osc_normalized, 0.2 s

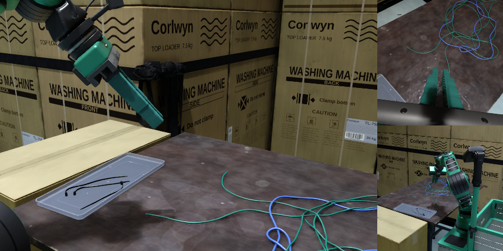R 583 -111 205, 47 -44 -77, -74 -67 -7, 10. Camera 101 -509 383, 79 53 -29, 56 -83 1

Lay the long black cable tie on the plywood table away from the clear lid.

[0.091, 0.260, -0.134, 0.033, 0.044, 0.192, 0.84]
